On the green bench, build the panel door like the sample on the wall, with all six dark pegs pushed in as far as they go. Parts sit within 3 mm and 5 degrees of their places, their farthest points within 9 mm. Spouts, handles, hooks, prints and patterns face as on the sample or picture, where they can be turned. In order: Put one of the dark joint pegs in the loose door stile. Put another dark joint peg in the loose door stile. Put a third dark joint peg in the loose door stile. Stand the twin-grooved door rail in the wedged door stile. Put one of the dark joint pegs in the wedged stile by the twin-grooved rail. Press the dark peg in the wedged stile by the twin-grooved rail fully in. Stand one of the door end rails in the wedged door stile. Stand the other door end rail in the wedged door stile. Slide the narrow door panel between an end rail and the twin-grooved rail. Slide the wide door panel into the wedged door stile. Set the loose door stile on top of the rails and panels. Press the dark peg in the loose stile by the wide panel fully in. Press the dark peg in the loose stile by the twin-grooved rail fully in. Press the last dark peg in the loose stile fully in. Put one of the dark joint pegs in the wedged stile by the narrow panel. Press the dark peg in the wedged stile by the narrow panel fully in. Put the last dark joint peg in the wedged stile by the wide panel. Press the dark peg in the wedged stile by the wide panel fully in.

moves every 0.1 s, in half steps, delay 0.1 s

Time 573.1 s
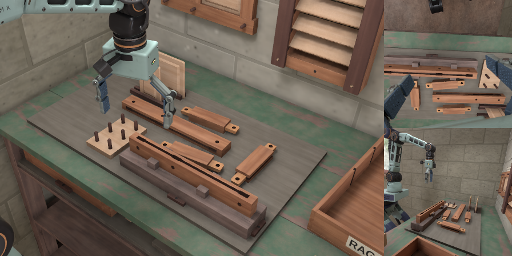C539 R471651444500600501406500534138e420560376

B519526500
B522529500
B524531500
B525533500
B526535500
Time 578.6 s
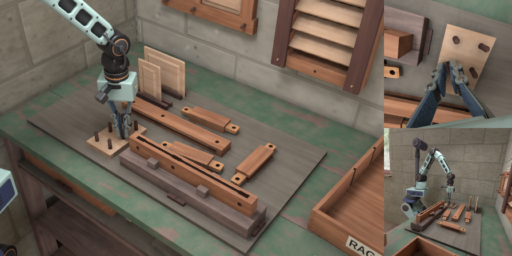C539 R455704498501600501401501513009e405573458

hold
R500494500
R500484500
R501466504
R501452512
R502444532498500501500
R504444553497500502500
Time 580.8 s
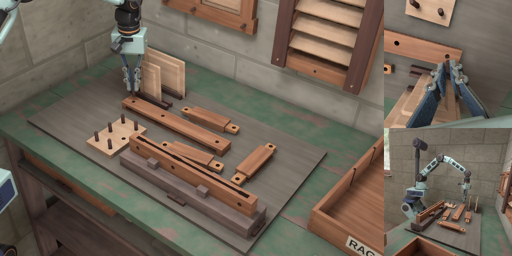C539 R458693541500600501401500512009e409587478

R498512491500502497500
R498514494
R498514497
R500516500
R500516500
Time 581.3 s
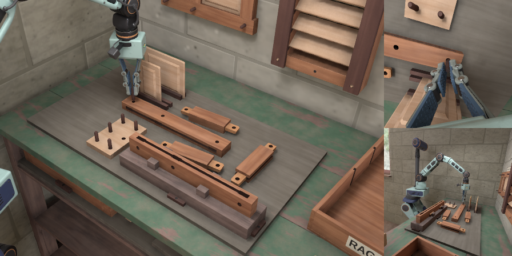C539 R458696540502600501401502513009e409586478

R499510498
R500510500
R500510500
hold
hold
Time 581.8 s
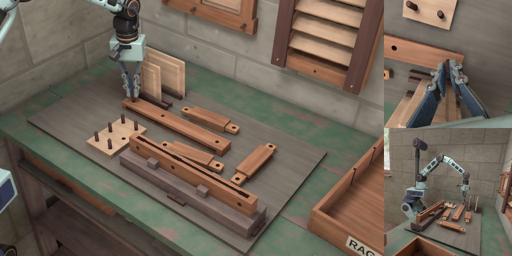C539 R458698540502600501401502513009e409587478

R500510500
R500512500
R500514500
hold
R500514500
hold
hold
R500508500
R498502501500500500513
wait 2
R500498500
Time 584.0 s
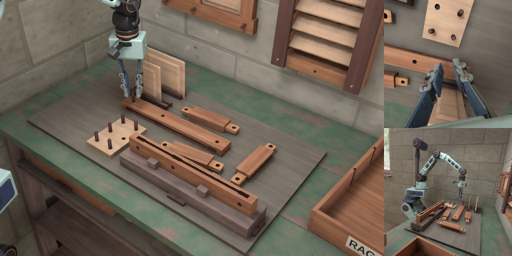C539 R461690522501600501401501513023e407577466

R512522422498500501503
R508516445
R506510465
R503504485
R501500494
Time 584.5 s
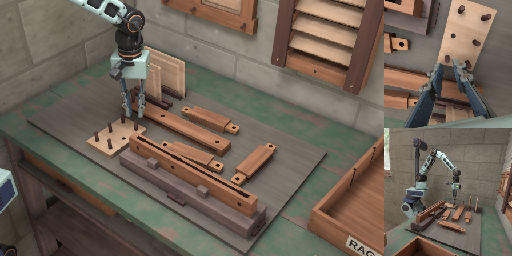C539 R463694508501600501401500513023e407575461

R500500500500502500500
hold
hold
hold
R500512500
R502526499
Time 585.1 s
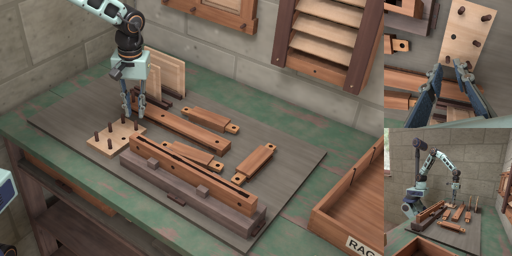C539 R463694508501600501401501514026e408575461

R502538499
R499544498
R499536498
R500522500
R500510500500500500500
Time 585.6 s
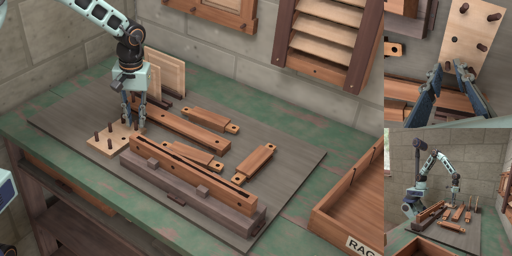C539 R463704508500600501401500514026e411579464

hold
hold
R500498500500500500474
hold
hold
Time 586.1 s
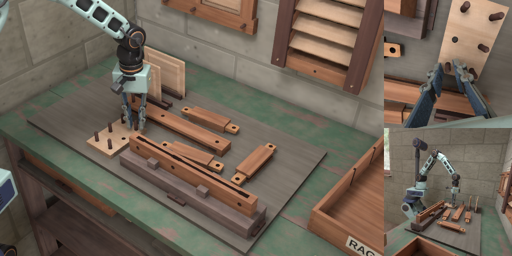C539 R463704508500600500401500514019e411579464

hold
hold
hold
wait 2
R500496500
R500488500
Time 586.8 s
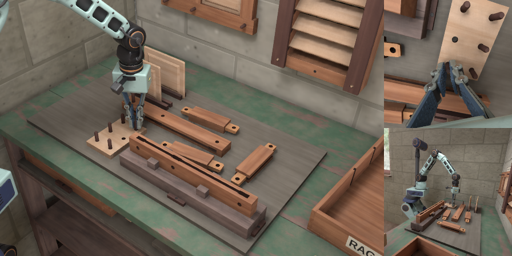C539 R463704508500600500401500514009e411579464

R501474502
R505462503
R517456512498498501500
R531458524
R548472538
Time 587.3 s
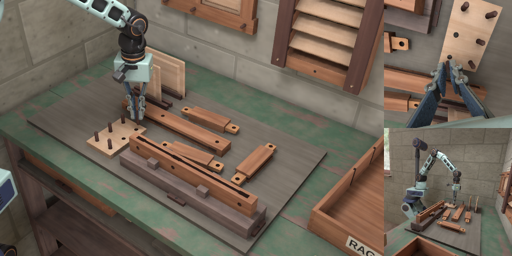C539 R465695510500600500401500513009e409577462

R560484547502498499500
R563494547
R556502542
R540508532
R526508520
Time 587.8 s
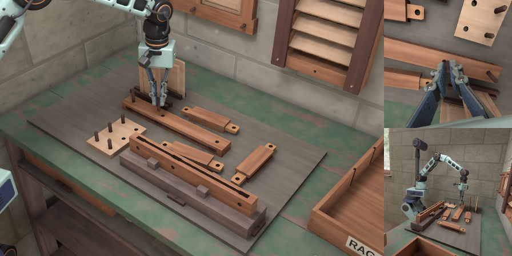C539 R481693522500600500401500512009e420589470

R512504509
R502500503
hold
hold
R500502497
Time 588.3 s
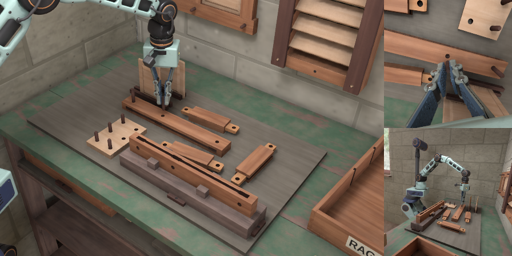C539 R483693523500600501401500512009e420590471

R499504496
R498508494
R497510492
R497512492498500501500
R498512494
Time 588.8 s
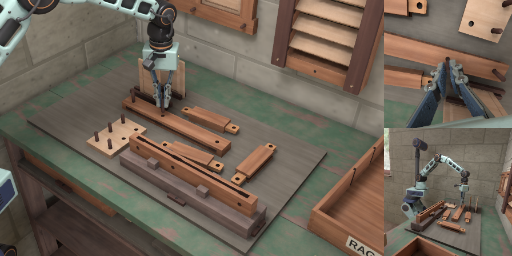C539 R482695522500600500401500512009e421590471

R500514497
R500514500
R500514500
R498514501
R500514500
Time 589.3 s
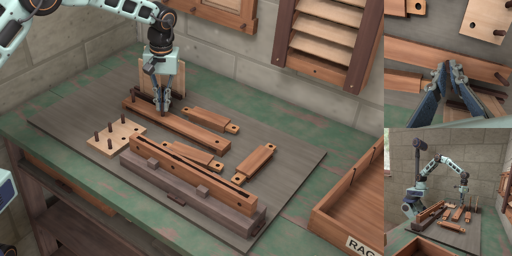C539 R482698521500600500401500512009e421591471

R500512500
hold
hold
R498504501
R498502501500500500513
R500500500
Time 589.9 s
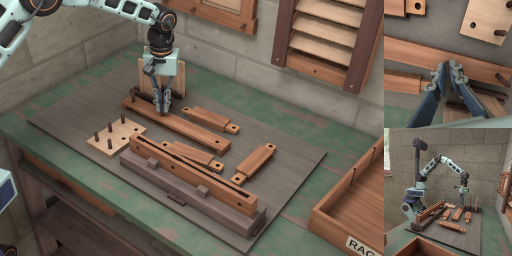C539 R482699521500600500401500512013e421591471

hold
hold
hold
R498492501
R498480501
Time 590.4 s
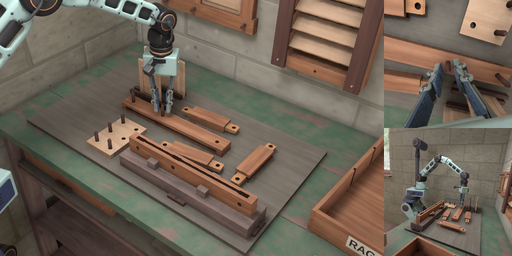C539 R482698521500600500401500512023e421591471

R495468497
R487460490
R471460479
R451466467500502500500
R433478456
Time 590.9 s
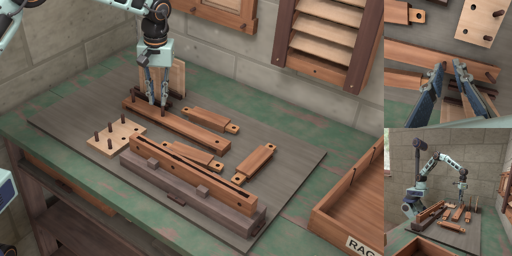C539 R476689517500600500401500513023e414582466

R422490449497502500500
R417500446
R414508446498502501503
R414514448
R413518454
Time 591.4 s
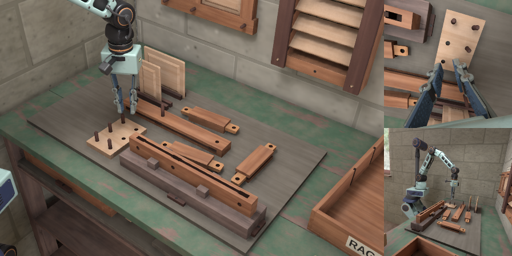C539 R453689503501600500401501514025e399569455

R421520461501500502500
R431520468
R450514478
R467510488
R485506494
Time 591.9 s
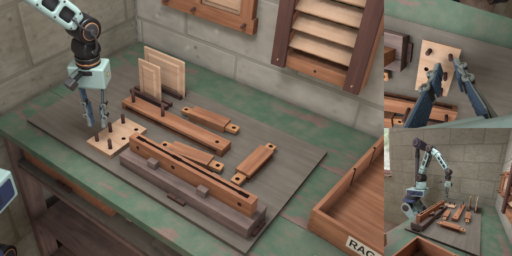C539 R436694495501600501401501514026e390564449

hold
hold
R500510503500498500500
R498524501
R500538500500498503500
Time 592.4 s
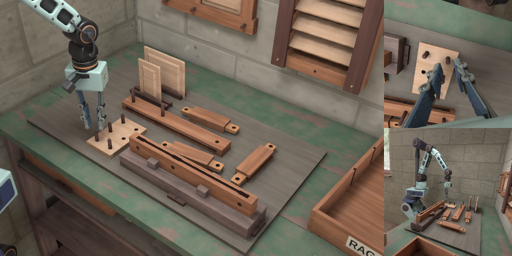C539 R435697495501600501401501513026e392565450

R500544500
R501536502
R500522500
R500508500
hold
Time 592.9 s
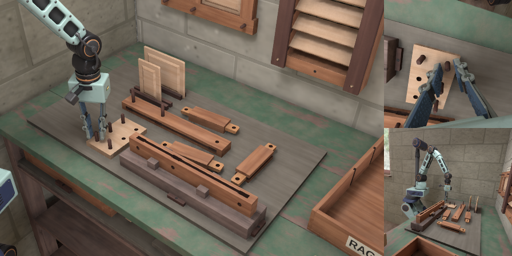C539 R436704495499600500401499513026e396568455

R500500500
R500500500500500500474
hold
R500500500
hold
hold
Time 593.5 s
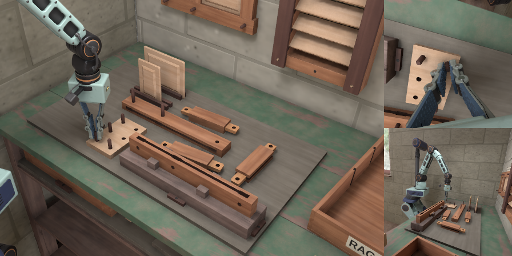C539 R436704495499600500401499513010e396568455

hold
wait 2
R500494500
R500486500
R503470500
R508458501
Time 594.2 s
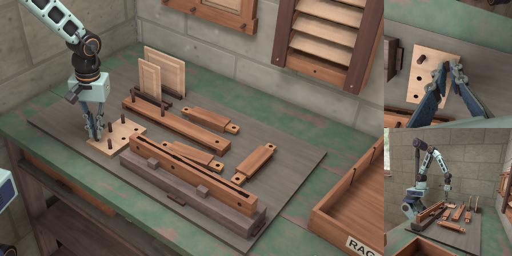C539 R436703495499600500401499513009e395567454

R527456502497500500500
R549460504496500501500
R575472507494500502500
R593482505496498501500
R602488504496498501500
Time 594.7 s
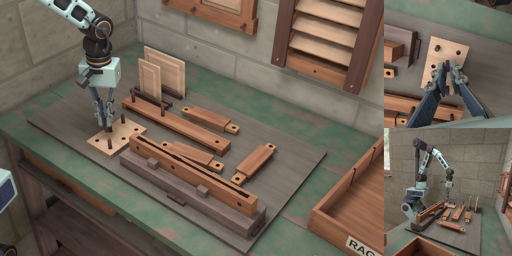C539 R446692496499600498401499513009e396567453

R604490502496500501500
R604490502497500500500
R602490501
R606492498
R607496497
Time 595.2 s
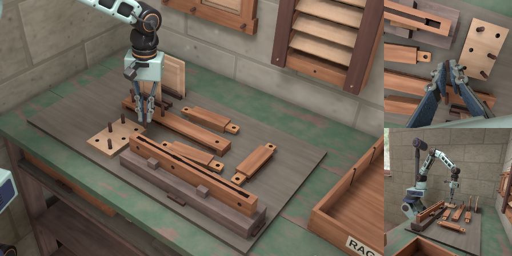C539 R474689497497600494401498512009e412577459

R606500496
R603504492502500496500
R603510492506500495500
R604514490506500495500
R595516491506500495500
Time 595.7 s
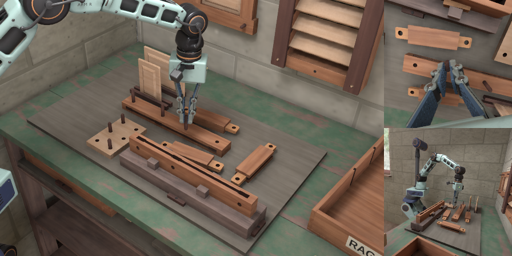C539 R503689495498600496401499512009e430592461

R581516493505500496500
R559512494505500496500
R539510497
R517504499
hold
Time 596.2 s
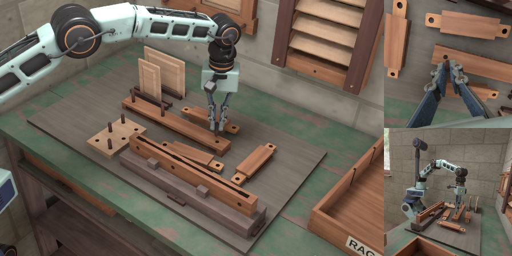C539 R523693493500600500401500512009e443610460

R500498500
hold
hold
R499502498
R499504496501500502500
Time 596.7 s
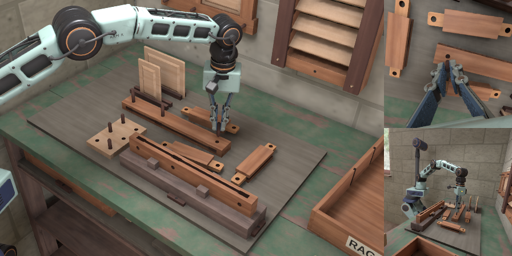C539 R523693493501600500401501512009e442610460

R498506494
R498508494
R498510494
R499512496500500503500
R499512498
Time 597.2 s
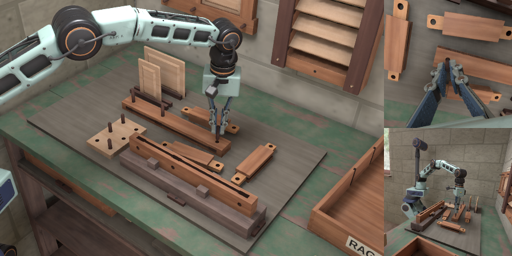C539 R523695491500600501401500512009e443609459

R500514500
R500514500
R500514500
R500512500
R500512500
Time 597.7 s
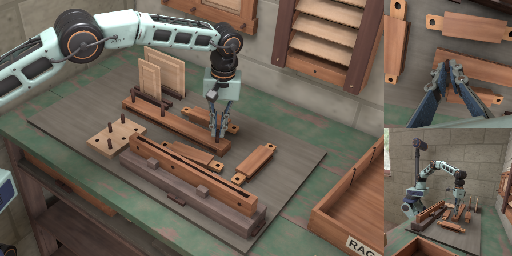C539 R523698491499600501401499512009e444611459

hold
hold
R498506501
R498502501500500500513
R498500501
hold
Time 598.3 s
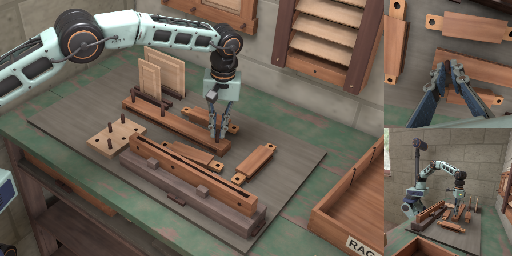C539 R522698491499600501401499512017e444611459

hold
hold
R500492500
R502482499
R503468498502502499500
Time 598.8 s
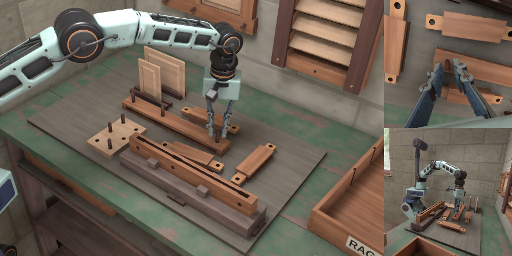C539 R523696491499600501401499512023e443610459

R505460493503504498500
R510460487508508497500
R520466480511512494500
R529480472515518493500
R532494470520524490500
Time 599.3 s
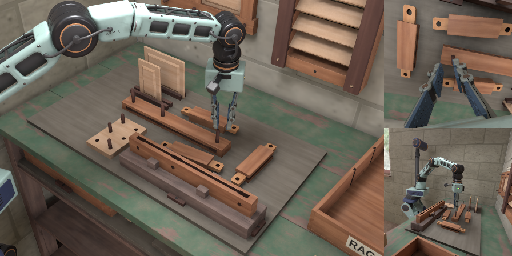C539 R526687488503600507402502519023e442605455

R538506467521526488500
R539510472523524490540
R541516475523524490540
R541518475523526490540
R543520477523526490531
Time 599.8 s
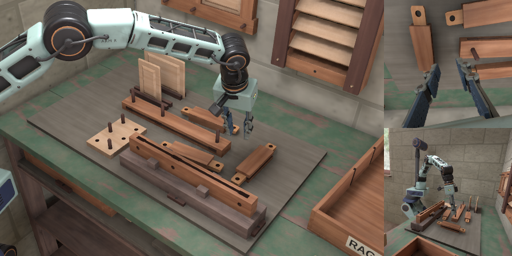C539 R537690479518595527411504545049e443600442

R545522477523524490500
R541520481519522492500
R535516483518520494500
R524512489513512494500
R517508492508508497500
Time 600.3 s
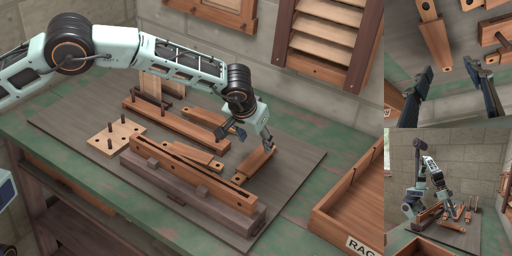C539 R548695474530587538421500561067e446603434

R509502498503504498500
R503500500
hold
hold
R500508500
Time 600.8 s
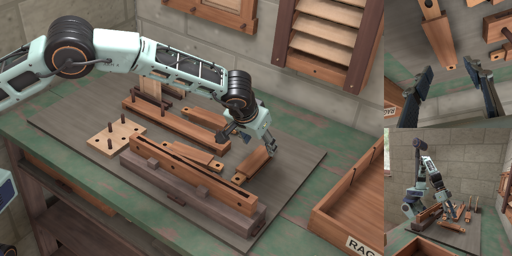C539 R549695474532586539422500563067e446603433

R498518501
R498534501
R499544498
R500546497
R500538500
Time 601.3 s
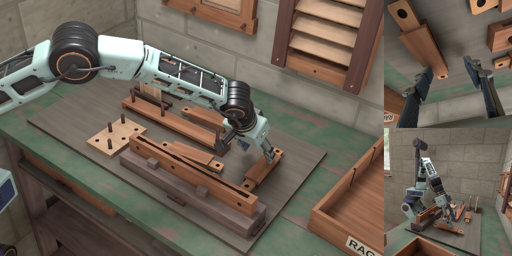C539 R549703474532586539422501563067e447606433

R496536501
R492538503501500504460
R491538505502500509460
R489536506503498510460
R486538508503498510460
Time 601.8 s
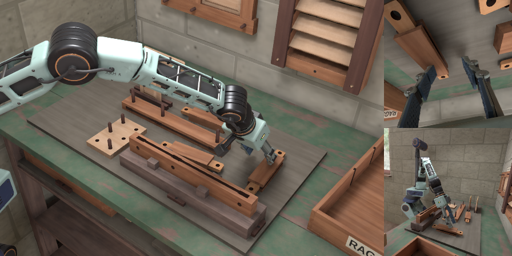C539 R551703472537585538423505564055e448607432

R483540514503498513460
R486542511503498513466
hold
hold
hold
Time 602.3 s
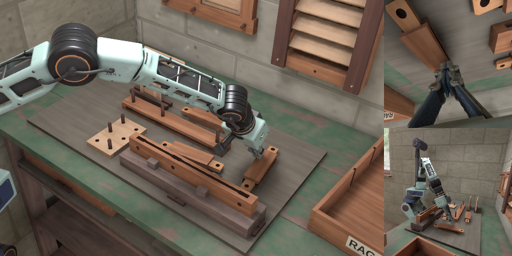C539 R549703474534585540422502563000e448607432

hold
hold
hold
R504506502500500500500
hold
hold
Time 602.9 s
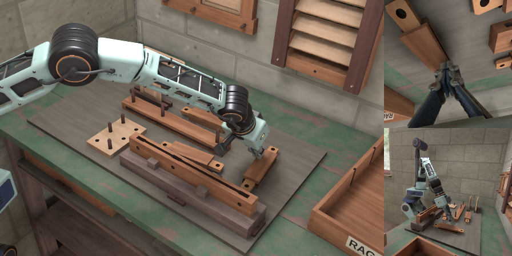C539 R550703474534585540422502563000e448607432

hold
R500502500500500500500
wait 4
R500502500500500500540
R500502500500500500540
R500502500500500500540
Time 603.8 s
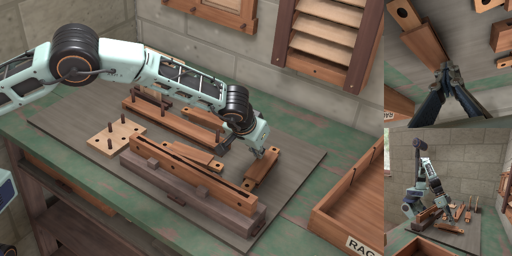C539 R550703474534585540422502563000e448607432

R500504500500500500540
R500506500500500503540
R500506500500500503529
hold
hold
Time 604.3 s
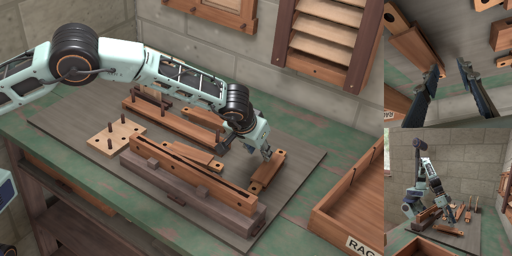C539 R550702474534585540422502563040e448607432

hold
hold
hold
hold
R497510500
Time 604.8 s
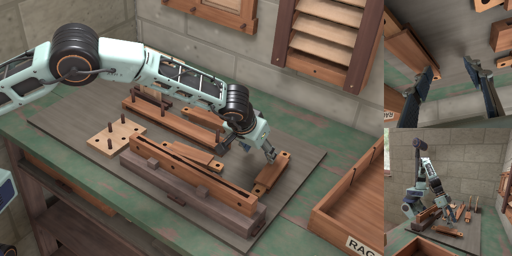C539 R550703474534585540422502563067e448607432

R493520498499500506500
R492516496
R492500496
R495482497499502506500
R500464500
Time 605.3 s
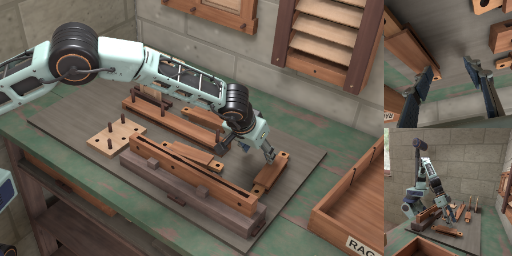C539 R549703474533586539422501563067e447606433

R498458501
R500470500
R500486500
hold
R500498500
